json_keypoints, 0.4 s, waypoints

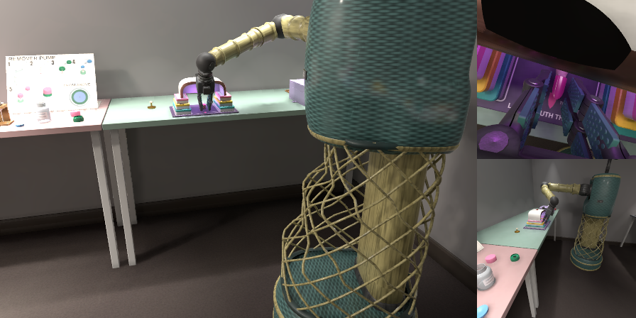R 595 -523 842, 11 -42 -90, -97 -26 1, 26. Base. Camera 381 1219 1233, 3 -93 -36, -100 -3 -1
{"arm": {"points": [582.7, -472.8, 950.7, 617.7, -516.7, 842.1, 573.1, -528.8, 842.5]}, "base": [0.0, 0.0, 0.000]}

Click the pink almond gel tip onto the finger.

{"arm": {"points": [581.3, -468.1, 954.4, 617.4, -516.0, 847.9, 572.9, -528.1, 848.3]}}
